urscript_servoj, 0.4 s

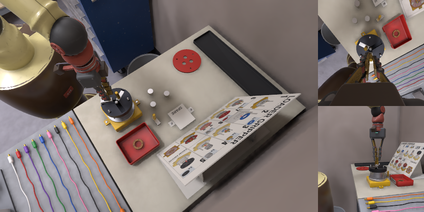R joints 0 -1 33 103 0 45 -33, 506 -1 177, 0 0 -100, 55 -84 0, 10. Torso joints 255. Base. Camera 851 -189 784, -23 35 -91, 89 45 -5
servoj([0.0030, -0.0188, 0.5673, 1.8057, -0.0028, 0.7800, -0.5806])
rq_move(235)
set_torso([0.255])
set_base([0.000, 0.000, 0.0000])

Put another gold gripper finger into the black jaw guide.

servoj([0.0027, -0.0126, 0.5774, 1.8094, -0.0025, 0.7591, -0.5795])
rq_move(255)
